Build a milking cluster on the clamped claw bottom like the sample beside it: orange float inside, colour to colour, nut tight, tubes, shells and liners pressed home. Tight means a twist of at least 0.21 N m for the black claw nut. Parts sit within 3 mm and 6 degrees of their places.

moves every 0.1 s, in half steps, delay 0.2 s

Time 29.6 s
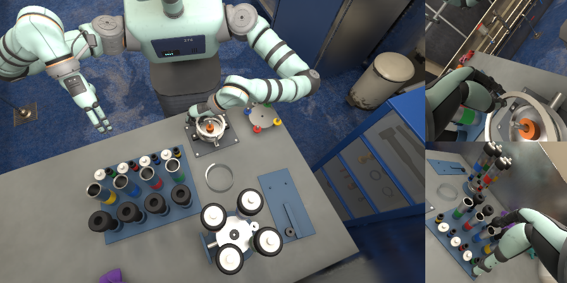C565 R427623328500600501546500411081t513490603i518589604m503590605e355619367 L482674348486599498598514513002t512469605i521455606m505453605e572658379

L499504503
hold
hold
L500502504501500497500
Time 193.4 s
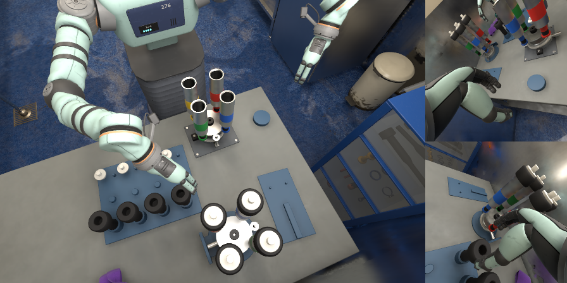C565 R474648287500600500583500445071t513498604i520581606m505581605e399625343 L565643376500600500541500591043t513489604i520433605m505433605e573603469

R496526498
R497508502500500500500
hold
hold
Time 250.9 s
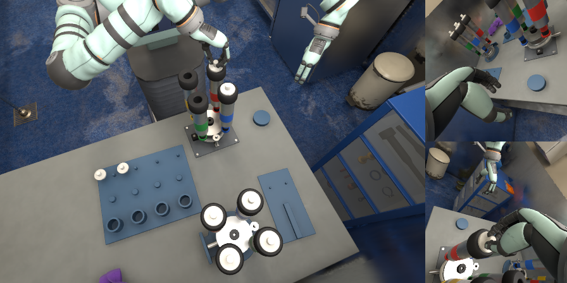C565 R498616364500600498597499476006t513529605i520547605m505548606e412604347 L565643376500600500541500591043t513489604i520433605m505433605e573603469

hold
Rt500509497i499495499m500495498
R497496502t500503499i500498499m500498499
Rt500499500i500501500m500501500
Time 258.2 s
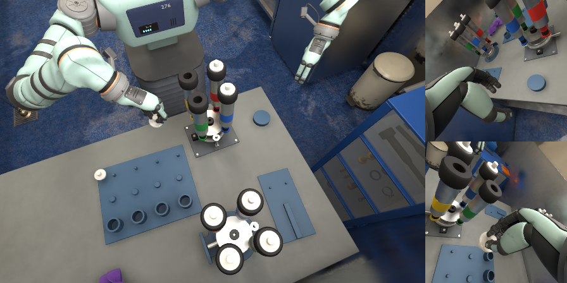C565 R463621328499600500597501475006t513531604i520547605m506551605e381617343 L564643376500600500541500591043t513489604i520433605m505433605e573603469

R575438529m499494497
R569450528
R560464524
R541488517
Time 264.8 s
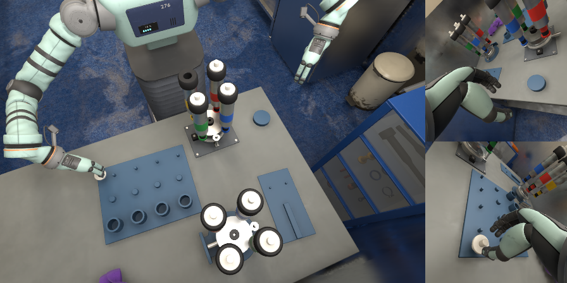C565 R401675307500600500597500475030t512518605i520561605m505561606e340653369 L564643376500600500541500591043t513489604i520433605m505433605e573603469

R499510503t500504500i500497500m501496500e507516500
R499522503t500506500i500494500m501494500
R499522503m500494500
R499518503498502501500t500505500i500494500m500494500
R499510503t500504500i500494500m500494500
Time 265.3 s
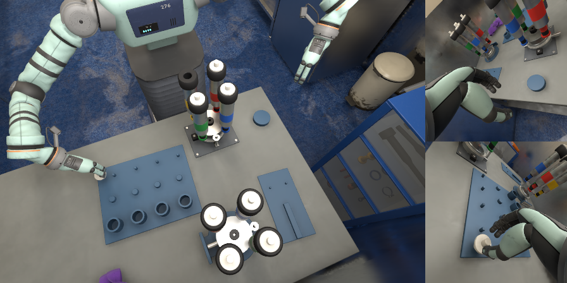C565 R402679307500600500597500476022t512522605i520557606m506557606e341656370 L564643376500600500541500591043t513489604i520433605m505433605e573604469

Rt500504500i500494500m500494500
Rt500505500i500494500m500494500
Rt500505500i500494500m500494500
Rt500500499i500494500m500499499
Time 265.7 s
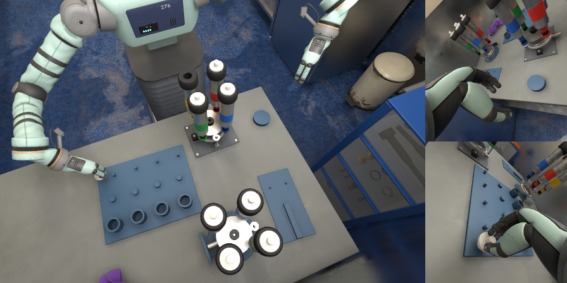C565 R402681307500600500597500475011t512527605i520550606m506550606e341657370 L564643376500600500541500591043t513489604i520433605m505433605e573604469

Rt500504499i500498499m500497498
Rt501510497i499497498m499495497
Rt502514496i499496498m499493497
R499498503t501511497i499496499m499494498
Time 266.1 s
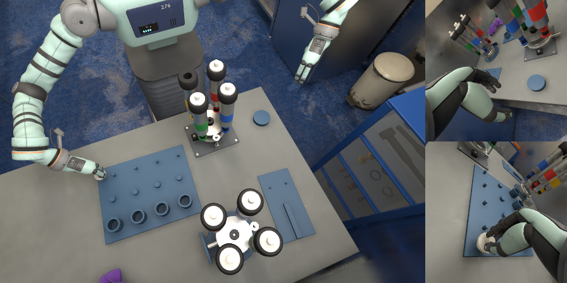C565 R402681307500600500597500475008t512527605i520547606m506548606e341657370 L564643376500600500541500591043t513489604i520433605m505433605e573604469

R499494503i499496498
R499478503
R502458503
R517438513
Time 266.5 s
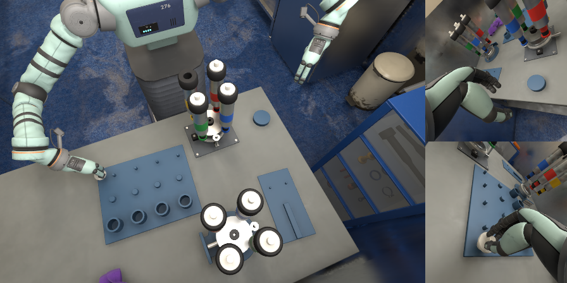C565 R401679308500600500597500475006t513529605i520547605m505548606e341656370 L564643376500600500541500591043t513489604i520433605m505433605e573604469

R535424523
R551418532
R559420539t500511496i498495498m500494497e515464472
R563422541t500512496i498494498m500493497e522466467
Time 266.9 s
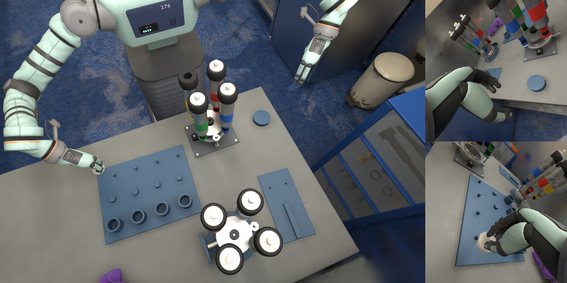C565 R409664312499600499597500475006t513529605i520547605m505548606e340647366 L564643376500600500541500591043t513489604i520433605m505433605e573604469

R564422543t500513496
R567426543
R569426542
R570428544
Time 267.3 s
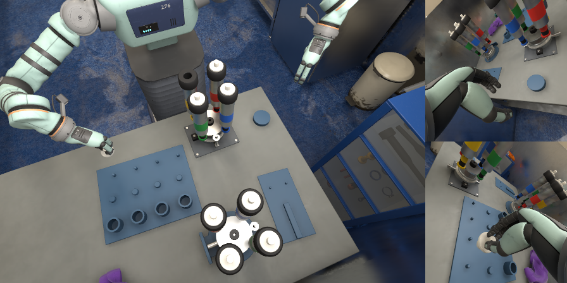C565 R421650320499600499597501474006t513529604i520547605m505548606e345638359 L564643376500600500541500591043t513489604i520433605m505433605e573604469

R571430546
R572432547e559460463
R572432547e565460464
R572434547
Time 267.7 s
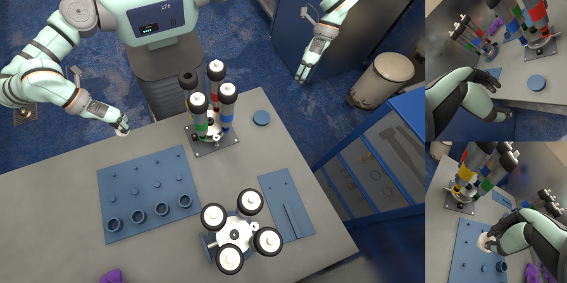C565 R437635329499600499597501474006t513529605i520547605m505548606e356627351 L564643376500600500541500591043t513489604i520433605m505433605e573603469

R572436547
R573436546501498497500
R574438548
R576442550
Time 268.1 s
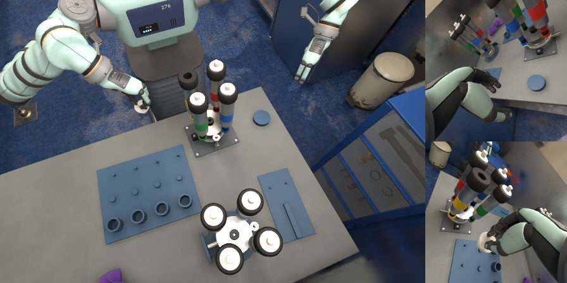C565 R453621339499600500597501475006t513529605i520547605m505548606e371615345 L564643376500600500541500591043t513489604i520433605m505433605e573604469

R576446550e584456495
R572456547e580466500
R561470542t499512496m500493496e569472504
R541492529
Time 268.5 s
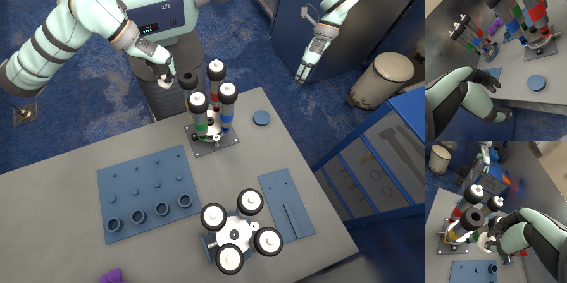C565 R473608351499600500597501475006t513529605i520547605m505548606e389603344 L565643376500600500541500591043t513489604i520433605m505433605e573603469

R522510517
R507512507t499508497i499496498m500494497
Ri499496499
R497498502m500494498
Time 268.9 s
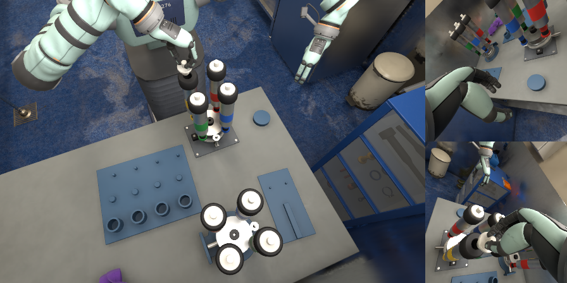C565 R479608356500600500597500475006t512529604i520547605m505548606e395602344 L565643376500600500541500591043t513489604i520433605m505433605e573603469

Rt499509497
hold
hold
R496498500
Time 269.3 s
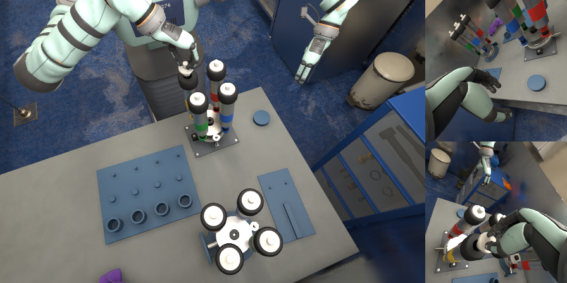C565 R479609356500600500597500475007t512528604i520547606m505548606e395602344 L565643376500600500541500591043t513489604i520433605m505433605e573603469

R493498500
hold
R497496502
hold
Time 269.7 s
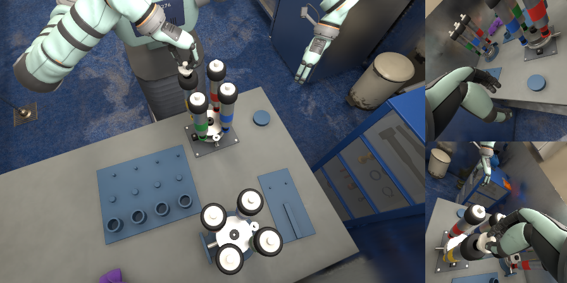C565 R479609356500600500597500475007t511529604i520547606m505548606e395603344 L565643376500600500541500591043t513489604i520433605m505433605e573603469

hold
R498498504498500497500
R499502506493500493500
R498514504
R497526502
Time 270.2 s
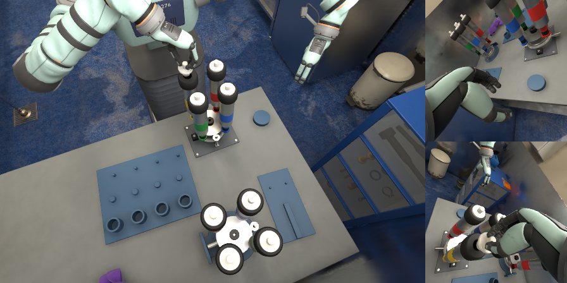C565 R479609356502600498597498475007t511529604i520547606m505548606e394604344 L565643376500600500541500591043t513489604i520433605m505433605e573603469

R497530502
R497524502t501509498m500494497
R497512502
hold
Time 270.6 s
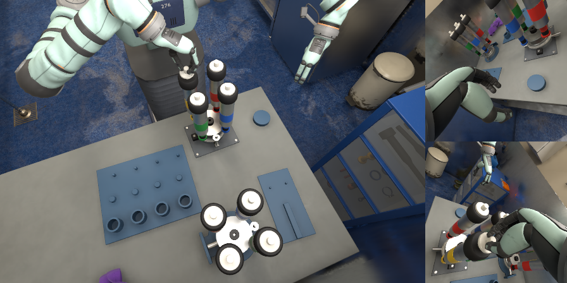C565 R479615356503600497597496475007t511529604i520547606m505548606e393608343 L565643376500600500541500591043t513489604i520433605m505433605e573603469

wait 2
R498498501t500507498i500497499m499495498
R498496501t500502499i500499499m500498499
Rt500499500i500501500m500501500
R497494502t500499500i499502500
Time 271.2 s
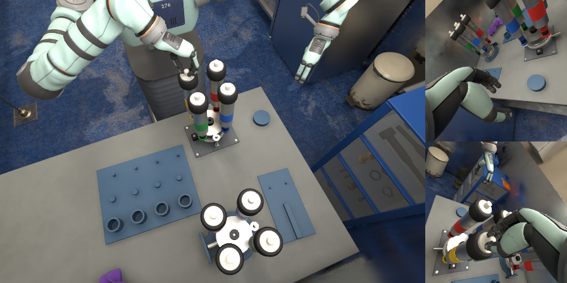C565 R479616356503600497597496475007t512528605i520547606m505548606e393608343 L565643376500600500541500591043t513489604i520433605m505433605e573603469

R495478503t500498500i499502500m500502500
R491464501t500498500i500503500m500503500
R478468490500502500500t500495500i500507500m500507500
R457482477500504500500t501491500i500511500m500511499e468506498
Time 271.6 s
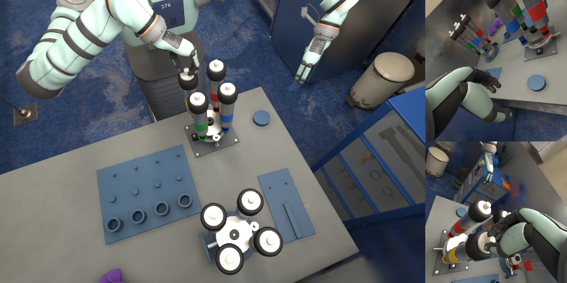C565 R479613356503600497597496475011t512526605i519549605m506550606e393605344 L565643376500600500541500591043t513489604i520433605m505433605e573603469

R435498463501506502500t501493500
R421512452501508502500m500505500
R415516449501510502500m500501500
R413520448504510502500
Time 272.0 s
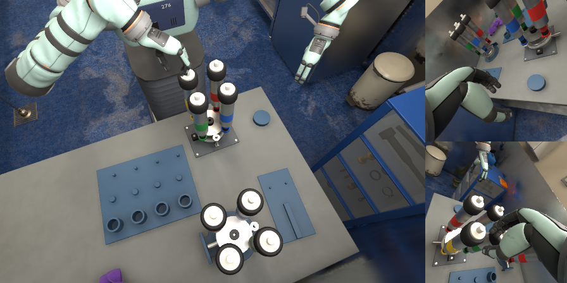C565 R467612348503600497596497471030t512518605i519560605m506561605e381608344 L565643376500600500541500591043t513489604i520433605m505433605e573603469

R413524448502510503500e427534515
R416526448501510502500i501500500
R417528450501510502500
R421526452502508503500
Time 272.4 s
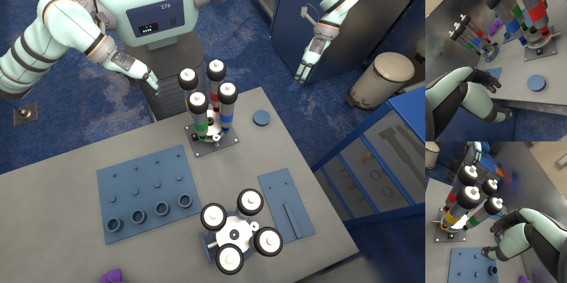C565 R450617338502600499594498465031t513518605i519560605m506561605e364614347 L564643376500600500541500591043t513489604i520433605m505433605e573603469

R436520462502506503500t500501500
R455514474499506503500
R477506489
hold
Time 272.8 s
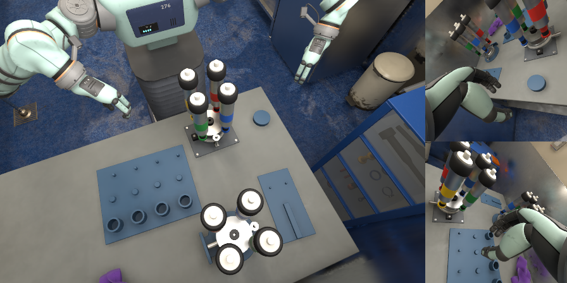C565 R434623327500600500591500459030t513518605i520560605m506561605e353618352 L564643376500600500541500591043t513489604i520433605m505433605e573603469

R498498501500500500500
hold
hold
R499496503
